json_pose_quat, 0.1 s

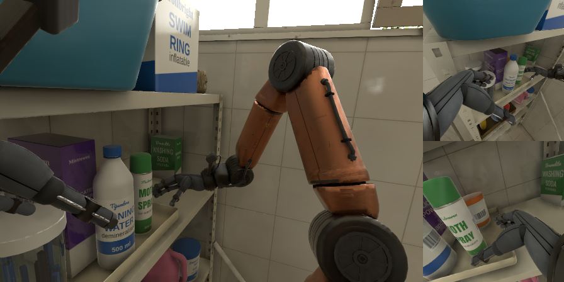R 435 -284 79, 44 80 -41, 88 -48 -1, 81, tips 12 -10 103, 18 89 104, 3 89 106, -10 90 102. L 316 65 252, -16 -73 -66, -98 20 1, 81, tips 13 10 103, 18 -89 104, 3 -89 105, -11 -90 102. Camera 142 196 351, 32 -92 -21, -94 -34 5
{"right": {"position": [0.435, -0.284, 0.079], "rotation": [0.280, -0.726, -0.424, -0.463], "gripper": 0.081, "thumb": [0.012, -0.010, 0.103], "index": [0.018, 0.089, 0.104], "middle": [0.003, 0.089, 0.106], "ring": [-0.010, 0.090, 0.102]}, "left": {"position": [0.316, 0.065, 0.252], "rotation": [0.322, 0.577, -0.706, 0.255], "gripper": 0.081, "thumb": [0.013, 0.010, 0.103], "index": [0.018, -0.089, 0.104], "middle": [0.003, -0.089, 0.105], "ring": [-0.011, -0.090, 0.102]}}

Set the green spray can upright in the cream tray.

{"right": {"position": [0.415, -0.320, 0.094], "rotation": [0.278, -0.724, -0.426, -0.466], "thumb": [0.012, -0.010, 0.104], "index": [0.017, 0.090, 0.105], "middle": [0.003, 0.090, 0.106]}}
